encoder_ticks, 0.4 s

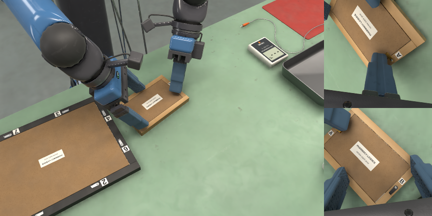R joints -4 -7 97 29 -73 117, 442 -88 31, 25 48 -84, 89 -46 0, 94. L joints -21 -7 97 16 -61 58, 444 14 30, 35 -40 -84, -56 63 -54, 0. Torso joints 778. Camera 791 -263 557, -48 33 -81, 55 83 1
2004,1964,3153,2375,1212,3379,94,1805,1964,3153,2235,1349,2713,0,778

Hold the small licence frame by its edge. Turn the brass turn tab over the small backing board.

2002,1964,3145,2370,1220,3379,94,1814,1966,3167,2242,1328,2698,1,777
